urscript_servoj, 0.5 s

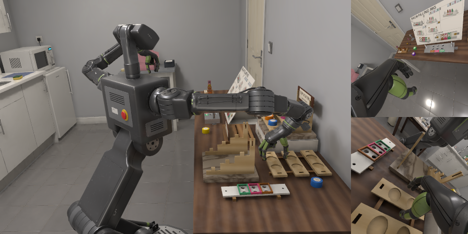R joints 99 62 -124 67 -50 96 41, 395 -443 52, 0 0 -100, -72 69 0, 69, tips 15 4 125, 24 88 125, 6 88 125, -10 40 66, -21 39 60. L joints 140 84 -104 112 91 -88 28, 402 396 331, 0 -1 -100, -100 0 0, 32, tips 15 -23 125, 23 -70 125, 7 -70 125, -10 -40 66, -21 -39 60. Torso joints 378. Base. Camera -603 -1034 671, 59 73 -35, 76 -65 -7
servoj([1.7299, 1.0770, -2.1603, 1.1682, -0.8705, 1.6694, 0.7220]) # right
rq_move(71) # right
set_thumb([0.015, 0.004, 0.125]) # right
set_index([0.024, 0.088, 0.125]) # right
set_middle([0.006, 0.088, 0.125]) # right
set_ring([-0.010, 0.040, 0.066]) # right
set_little([-0.021, 0.039, 0.060]) # right
servoj([2.4388, 1.4677, -1.8158, 1.9598, 1.5909, -1.5345, 0.4937]) # left
rq_move(169) # left
set_thumb([0.015, -0.023, 0.125]) # left
set_index([0.023, -0.070, 0.125]) # left
set_middle([0.007, -0.070, 0.125]) # left
set_ring([-0.010, -0.040, 0.066]) # left
set_little([-0.021, -0.039, 0.060]) # left
set_torso([0.378])
set_base([0.000, 0.000, 0.0000])

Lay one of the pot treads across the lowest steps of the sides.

servoj([1.6628, 1.0543, -2.1677, 1.1371, -0.8624, 1.6186, 0.6761]) # right
rq_move(108) # right
set_thumb([0.015, 0.008, 0.125]) # right
set_index([0.024, 0.078, 0.125]) # right
set_middle([0.006, 0.078, 0.125]) # right
set_ring([-0.010, 0.040, 0.067]) # right
set_little([-0.021, 0.039, 0.059]) # right
set_index([0.023, -0.071, 0.125]) # left
set_base([0.000, 0.000, -0.0002])
